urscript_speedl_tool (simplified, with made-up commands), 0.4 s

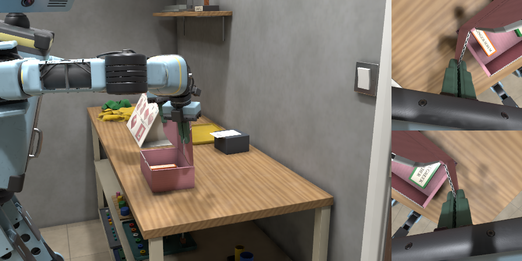R -40 386 1297, 9 99 14, 92 -3 -39, 2. L -124 387 1570, 14 99 -7, -55 2 -83, 2. Base. Camera 572, 0 27 96, 100 2 0

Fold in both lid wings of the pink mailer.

right: speedl(in_tool([0.009, -0.077, 0.007, -0.28, 0.12, 1.34]), a=5)
right: rq_move(255)
left: speedl(in_tool([0.009, 0.078, 0.007, 0.27, 0.13, -1.35]), a=5)
left: rq_move(255)
set_base([0.000, 0.000, 0.000])
